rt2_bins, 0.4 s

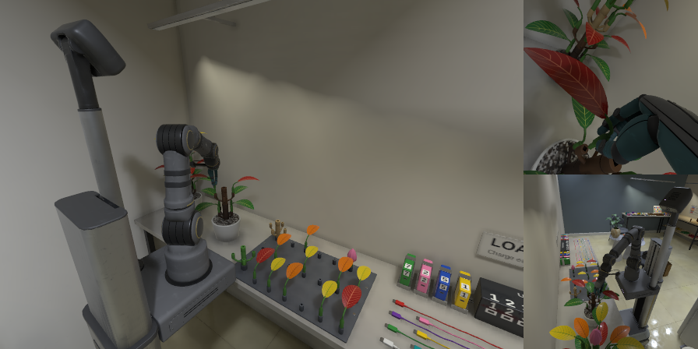R 408 260 288, 0 0 -100, 78 63 0, 4, tips 13 29 104, 21 45 105, 5 46 105. Base. Camera -299 -597 715, 74 59 -34, 62 -78 -2

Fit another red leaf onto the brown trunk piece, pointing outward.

0 128 128 120 128 128 128 255 128 128 128 128 128 128 128 128 128 128 128 128
